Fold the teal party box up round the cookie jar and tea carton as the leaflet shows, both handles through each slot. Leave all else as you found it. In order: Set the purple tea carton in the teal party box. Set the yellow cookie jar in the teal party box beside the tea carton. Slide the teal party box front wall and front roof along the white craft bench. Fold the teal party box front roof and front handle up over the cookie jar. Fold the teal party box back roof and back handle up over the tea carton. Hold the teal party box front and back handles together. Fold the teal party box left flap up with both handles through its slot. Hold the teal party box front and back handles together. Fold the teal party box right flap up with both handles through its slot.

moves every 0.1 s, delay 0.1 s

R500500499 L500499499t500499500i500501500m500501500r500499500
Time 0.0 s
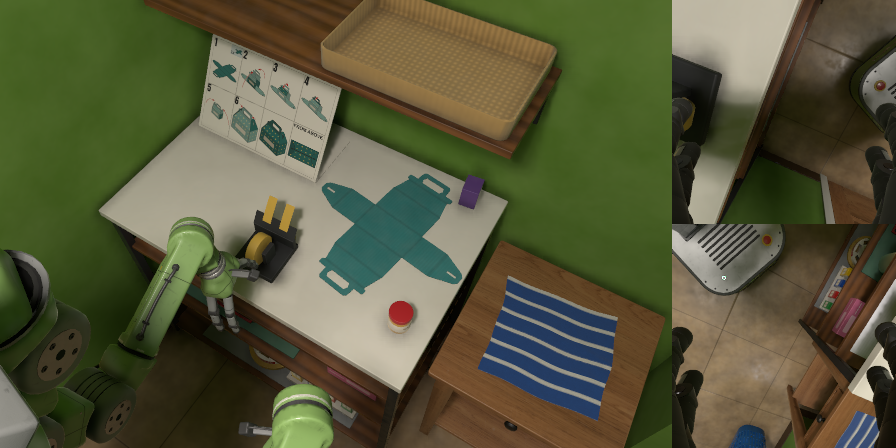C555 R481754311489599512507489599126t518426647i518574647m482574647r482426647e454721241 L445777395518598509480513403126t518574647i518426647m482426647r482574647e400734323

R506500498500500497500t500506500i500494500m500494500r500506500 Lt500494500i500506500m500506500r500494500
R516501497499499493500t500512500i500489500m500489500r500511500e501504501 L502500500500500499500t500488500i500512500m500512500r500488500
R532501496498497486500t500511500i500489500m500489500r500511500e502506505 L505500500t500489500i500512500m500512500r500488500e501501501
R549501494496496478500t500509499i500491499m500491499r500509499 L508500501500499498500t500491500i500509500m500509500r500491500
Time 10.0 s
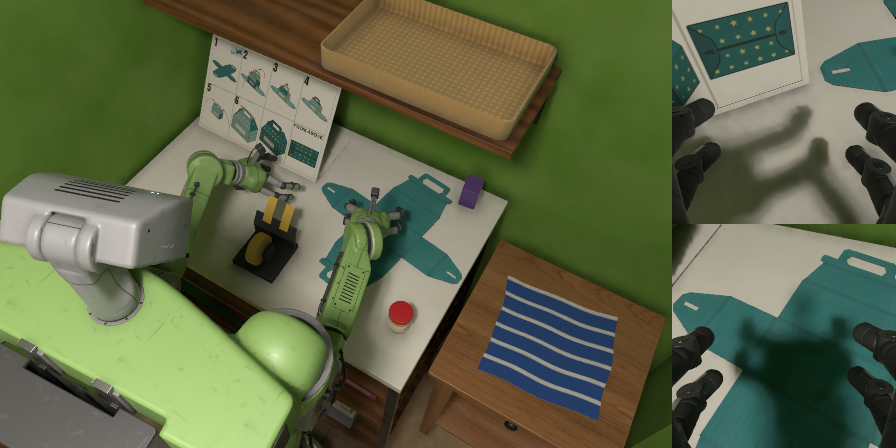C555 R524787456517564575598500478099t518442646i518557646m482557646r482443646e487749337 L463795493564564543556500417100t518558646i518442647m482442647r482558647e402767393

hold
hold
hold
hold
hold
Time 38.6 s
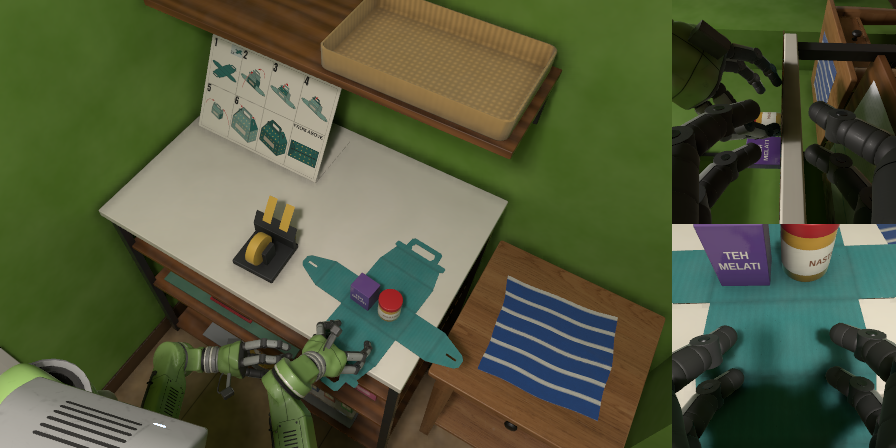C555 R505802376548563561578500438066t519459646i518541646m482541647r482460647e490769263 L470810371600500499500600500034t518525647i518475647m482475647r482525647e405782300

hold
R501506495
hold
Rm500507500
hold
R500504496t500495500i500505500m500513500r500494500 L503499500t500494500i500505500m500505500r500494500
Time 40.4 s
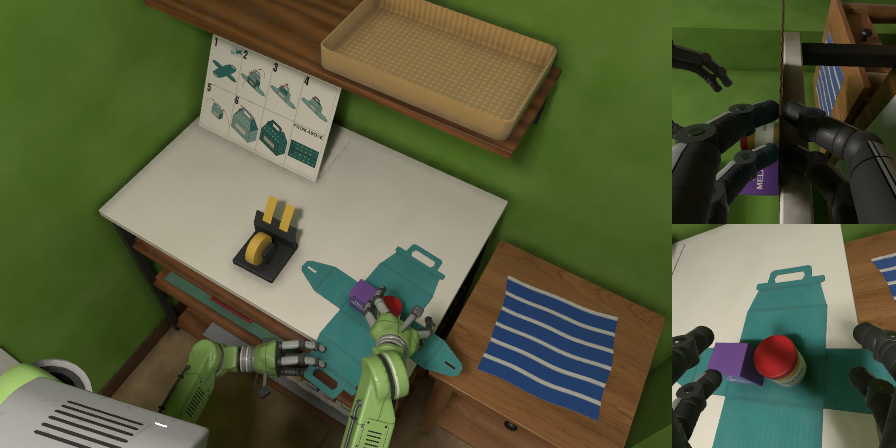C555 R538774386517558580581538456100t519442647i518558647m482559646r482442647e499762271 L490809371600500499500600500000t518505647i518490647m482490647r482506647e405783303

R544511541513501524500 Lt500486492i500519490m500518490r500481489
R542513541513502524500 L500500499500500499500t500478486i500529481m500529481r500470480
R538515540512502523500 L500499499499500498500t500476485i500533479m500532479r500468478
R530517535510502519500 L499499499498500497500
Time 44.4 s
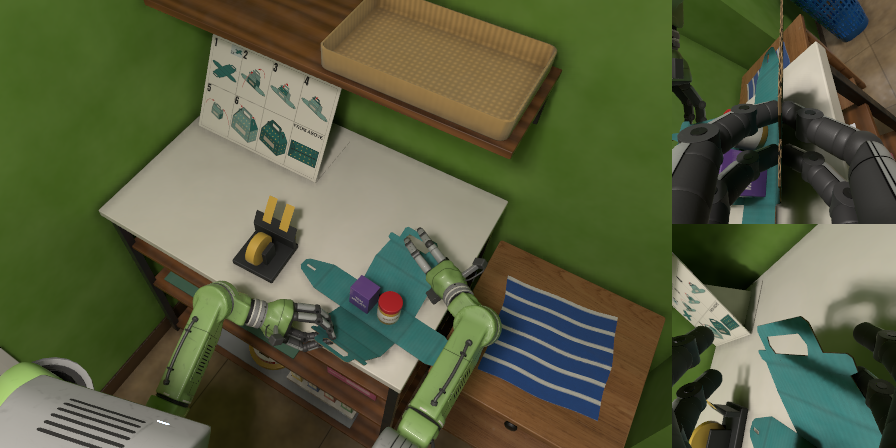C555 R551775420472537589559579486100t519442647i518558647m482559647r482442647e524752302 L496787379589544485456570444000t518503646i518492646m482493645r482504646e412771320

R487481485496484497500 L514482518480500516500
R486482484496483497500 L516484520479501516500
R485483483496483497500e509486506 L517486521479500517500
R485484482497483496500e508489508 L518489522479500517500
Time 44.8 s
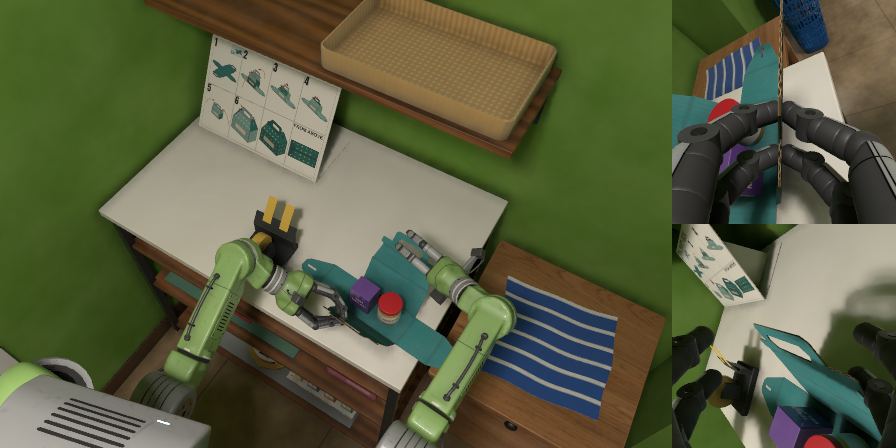C555 R545767414455543578564576495100t519442647i518558647m482558647r482442647e527746303 L502781386576557469442539428000t518503646i518492646m482493645r482504646e422758340

R484487480498483495500e506488505 L518492523479500517500e531461551
R482489479499482494500e503492503 L518494523479499517500e532458552
R481493477502481490500m500498500e501493502 L516497521482499515500
R482496477507479486500 L513499517485499513500e525461540
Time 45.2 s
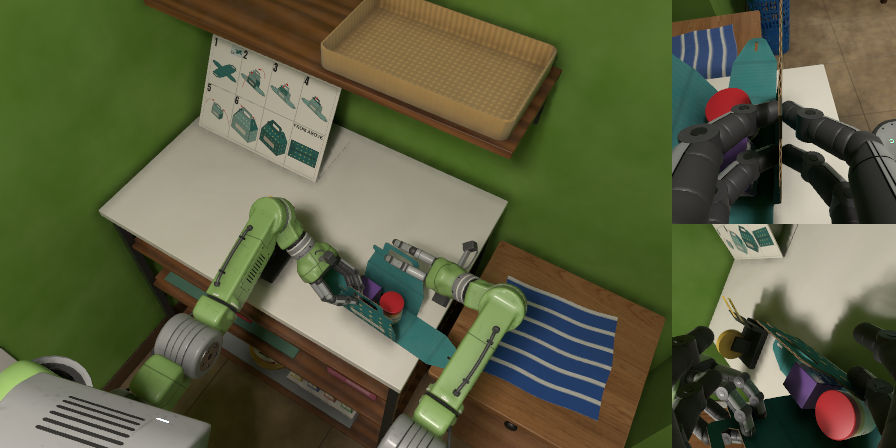C555 R538763405442549565570570510100t519442647i518558647m482558647r482442647e528744304 L509778395561561450437500422000t518503646i518492646m482493645r482504646e435740361

R485501478512477482500e498499498 L508500510491500508500e517477526
R489507480516475480500e499498500 L504500504496500504500e509493513
R493508483518476479500m500500499
R495510485519478480500
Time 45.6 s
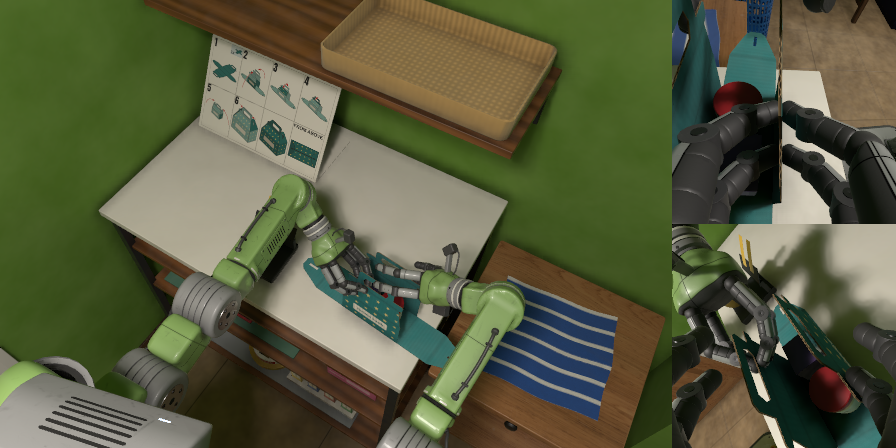C555 R533764397436555554577544546100t519442647i518558647m482557647r482442647e526745302 L512778399555561442437484424000t519503646i518492646m482493645r482504646e440734368

R498510486519480481500m500501500 L499500499501499500500
R500511488518481483500m500501500
R501509491515485488500
R501506494510490492500
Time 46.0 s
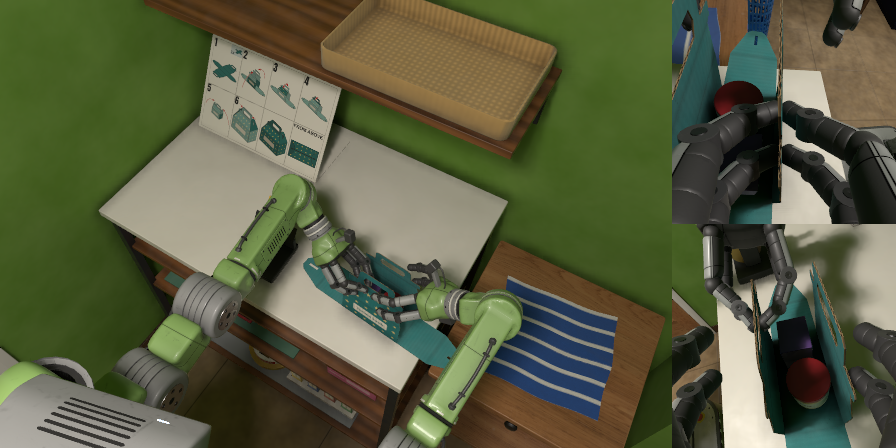C555 R532769391436557552566506575100t519442647i518558647m482558646r482442647e525749299 L512778399555561443438484423000t519503646i518492646m482493645r482504646e440734367

R500503496505495496500
hold
R499500499
hold
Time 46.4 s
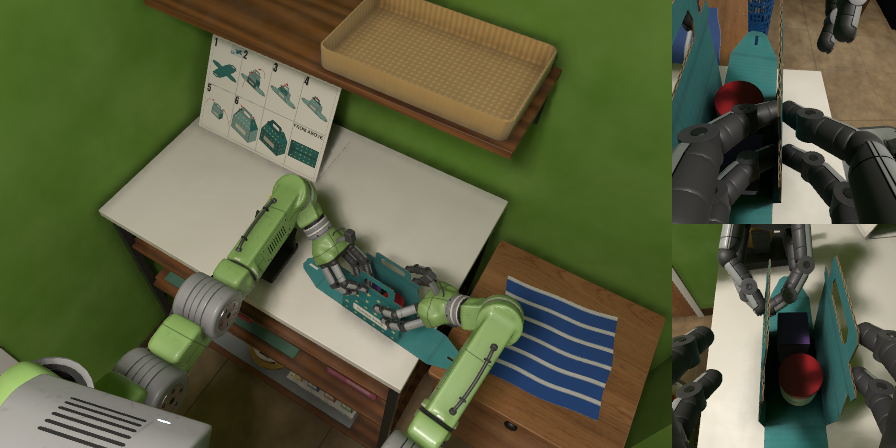C555 R532770391436557551563500578100t519442647i518558647m482558646r482442647e525750299 L512778399555561443438484423000t519503646i518492646m482493645r482504646e440734367

Rm500499501
hold
L499499499500500500500
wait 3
L499499499500500500500
hold
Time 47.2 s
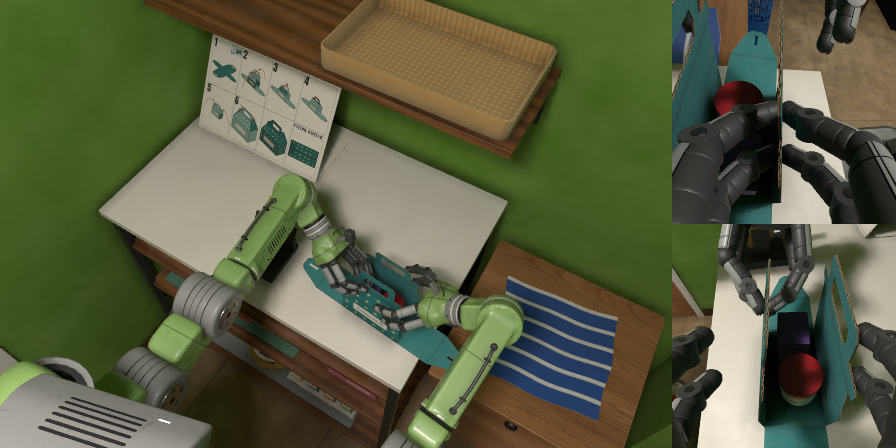C555 R532770391436557551563500578100t519442647i518558647m482558647r482442647e525750299 L512778399555561443438484423000t518503646i518492646m482493645r482504646e440734368

hold
Rm500500499 Lt500479486i500532478m500531479
Rt500503500i500498500m500498500r500502500 Lt500484490i500525484m500523486r500479487
Rt500508500i500492500m500493500r500508500 Lt500496497i500508496m500507496r500493496
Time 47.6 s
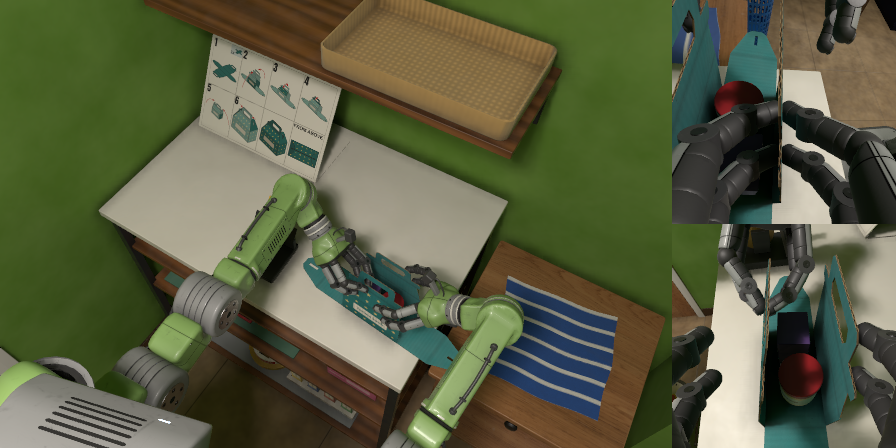C555 R532770391436557551563500578099t519443647i518558647m482558646r482442647e525750299 L512778399555561443438484423000t518503646i518492645m482493645r482504646e440734368

R500499500t500511500i500488500m500488500r500512500 Lt500502500i500497501m500498500r500502500
Rt500509500i500488500m500488500r500512500 Lt500503500i500496501m500497500r500503500
R501499501t500506500i500488500m500488500r500512500 Lt500503500i500496500m500497500r500503500
R501500501t500504500i500488500m500488500r500512500 L499499498i500497500m500497500r500503500
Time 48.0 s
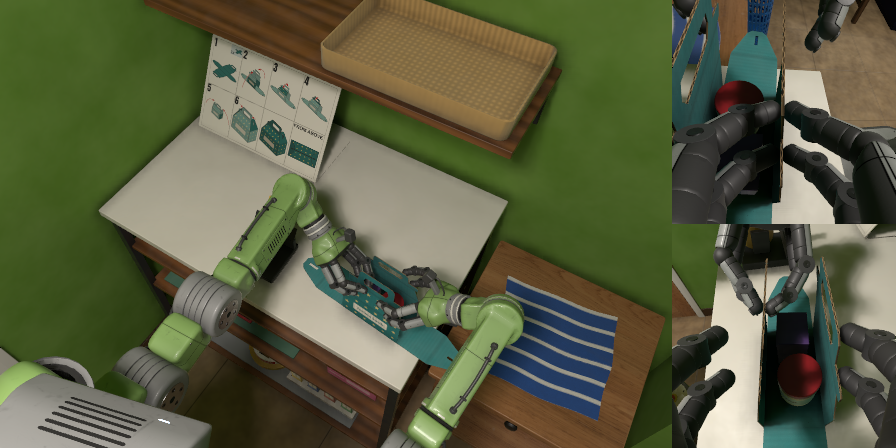C555 R533770391436557551563500578074t519454647i518544647m482546647r482456647e526750299 L512778400555561443438484423002t518507646i518489646m482489645r482507646e440734368

R502499501t500504500i500488500m500488500r500512500 Lt500506500i500495500m500494500r500507500
R502499501t500506500i500488500m500488500r500512500 L498498500t500512501i500489501m500489501r500512501
R501499501t500508500i500488500m500488500r500512500 L496496503501500499500t500516501i500485501m500484501r500516501e499501504
R501500501t500512500i500488500m500496500r500512500 L491490508t500518500i500482500m500482501r500518500
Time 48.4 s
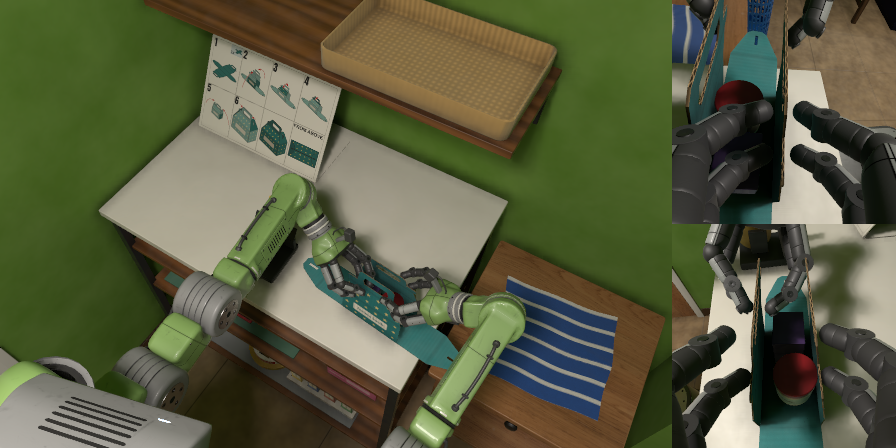C555 R534770392436557551563500578053t519461647i518530647m482533647r482469647e526749300 L512778400555561443438484423024t518519647i518479647m482479646r482518647e440734368

R501500501t500512500i500488500m500503500r500513500 L485485512t500514500i500481500m500486501r500515500
Rt500512500i500492500r500512500e502497503 L481481515503499500500i500484499m500493500e492491508
R500500500t500512500i500502500r500506500 L479482514506498499500i500492500m500498500
Rt500512500r500505500 L477487510513494497500i500502500
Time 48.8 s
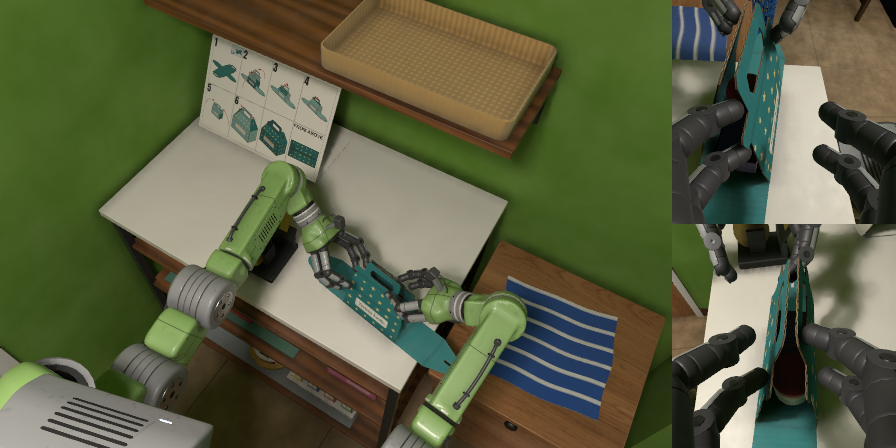C555 R534771393436557551563500578028t519478647i518522647m482536647r482482647e527749301 L504770407557564449440490421056t518533647i518460646m482467647r482532646e436732370

R499500499t500503498i500489496m500489498r500509496 L475492506520491496500i500506500
Rt500509495i500474491m500475494r500521490 L473496502526488495500
R499500498t500515491i500464483m500465488r500530483 L473497500530487494500
R500500499t500516492i500470484m500471488r500527484 L474499499531487494500
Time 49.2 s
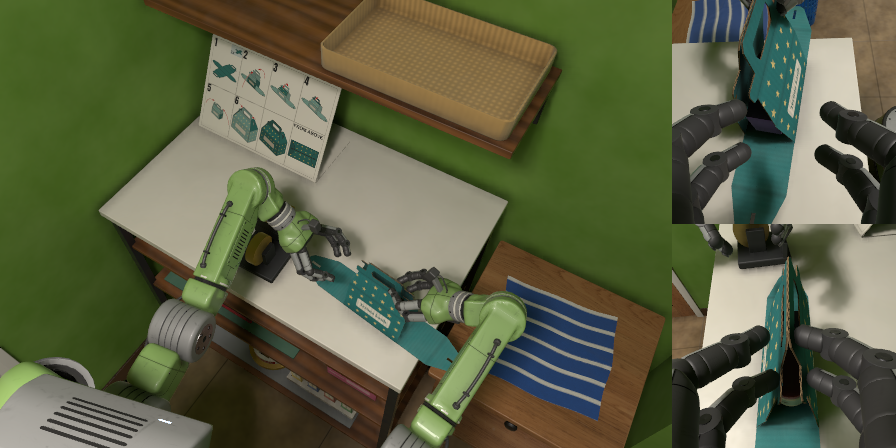C555 R534771392436557551562500578000t519489642i518503640m482513641r482499640e527749301 L493769410569571487456527415051t518533647i518466646m482467647r482533646e425748353

R500500499t500515494i500476488m500477490r500524488 L475501500531488494500i500501500
R500500500i500479489m500482493r500519490 L480506502531491496500
R499501499i500478488 L485513504532494499500
R499501499t500513494i500479488m500483493r500518490 L493522506533499504500
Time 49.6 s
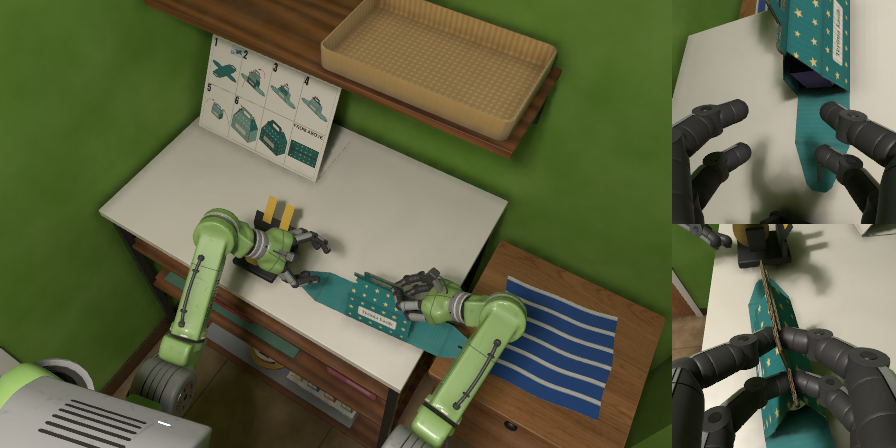C555 R534771393436557551563500578000t519490643i518504642m482513642r482499641e527749301 L487771412572566523467561428051t518533647i518467646m482467647r482533646e417765334

R499501499500499500500t500510496i500482490m500487495r500515493 L499529508533503508500
Rt500508497i500485492m500490496r500512494 L503533508529504509500
Rt500506498i500487494m500493498r500509496 L503534507524504508500
Rt500504498i500490495m500496498r500506497 L504531505515502505500
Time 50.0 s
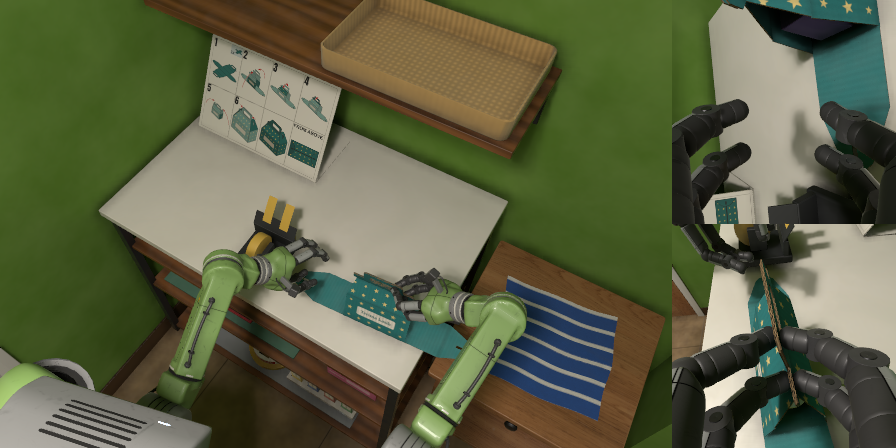C555 R534772393435557551562500579000t518489643i518504643m482514643r482499642e527749301 L487784416567559546456580460050t518533647i518467646m482467647r482533646e414776323

Rt500502499i500492497m500498499r500504498 L504527504507501502500
Rt500501500i500495498m500500499r500502500 L503519503
Ri500496498m500501500r500501500 L502512501
Ri500496498r500501500 L501505500500500500500
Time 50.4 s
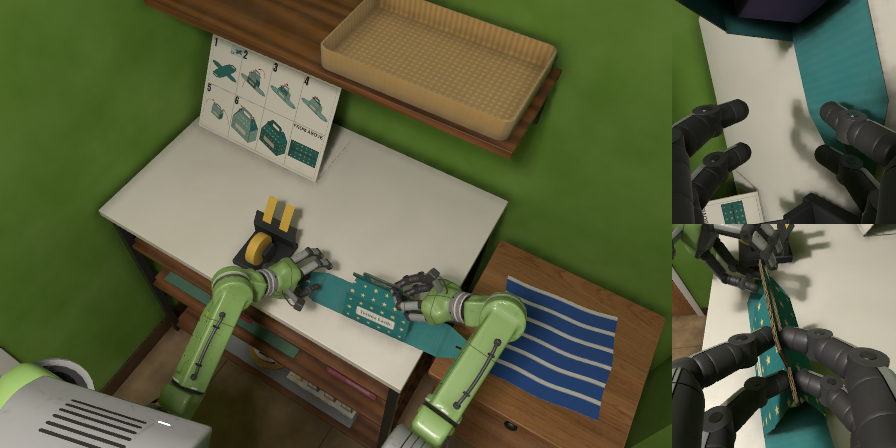C555 R534772393436557551562500579001t518488644i518505643m482517644r482497643e527749301 L488793418566557549454582466050t518533647i518467646m482467647r482533646e413778321

Rt500501499i500497499r500501499
Ri500497499m500499500r500500499
Rt500500499m500501500
Rt500502500i500495498m500498500r500503499
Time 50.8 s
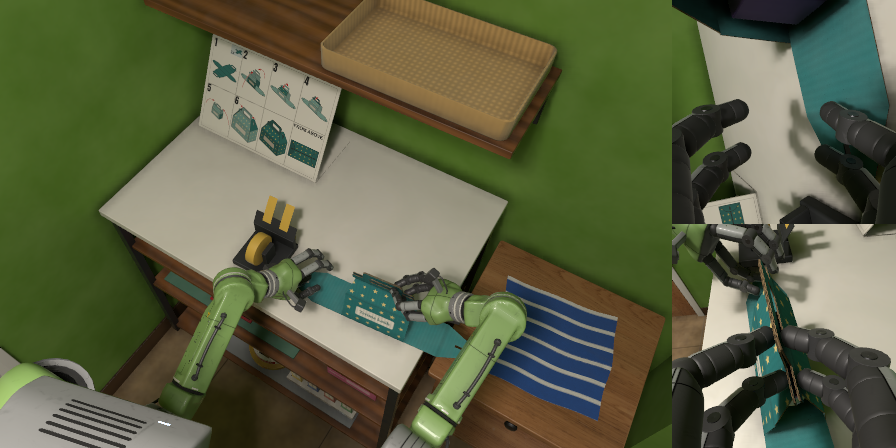C555 R534772393436557551562500579002t518487644i518505644m482518644r482496643e527749301 L488794418566557549454582466050t518533647i518467646m482467647r482533646e413778321

Rt500504498i500492496m500494498r500506497
Rt500507497i500489494m500490496r500510495
Rt500506498i500490495m500492497r500508496
Rt500504498m500495498r500506497
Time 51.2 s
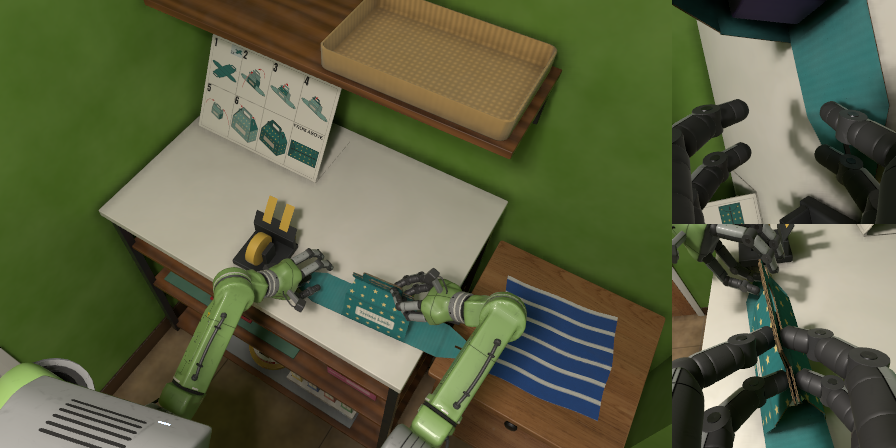C555 R534772393436557550562500579000t518489643i518504643m482515643r482498642e527749301 L488794418566557549454582466050t518533647i518467646m482467647r482533646e413778321

R500499499i500492496m500497499r500505498
Rt500505498i500490495m500496499r500506497 Lt500502500i500498500m500498500r500503500
Rt500512494i500481489m500485494r500516491 L499499498t500508500i500492500m500492500r500508500
Rt500516492i500476485m500479490r500521487 L499499498500499500500t500513500i500487500m500487500r500513500
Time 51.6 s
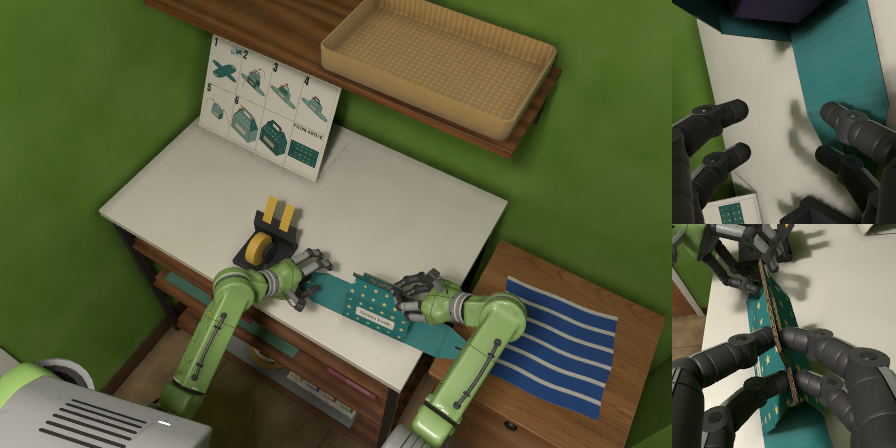C555 R534772393436557550562500579000t518489643i518504643m482514643r482499642e527749301 L488793418566557549454582466055t518536647i518464646m482464647r482535647e413778321

L498499497500498500500t500516500i500483500m500483500r500517500
Ri500476485m500481491 L498499496500498500500t500517500i500482500m500482500r500518500
R499499499m500482491 L498500495500498500500t500512500r500513500
R499500499 L498499494500497500500
